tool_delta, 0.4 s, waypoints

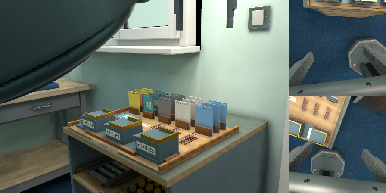R 156 -28 699, 0 100 0, 82 0 -57, 128. L -320 43 776, 0 100 0, 82 0 -57, 128. Base. Camera 360, -1 23 97, 100 3 0

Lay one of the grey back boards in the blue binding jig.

R502500501 L502500501 B533562456
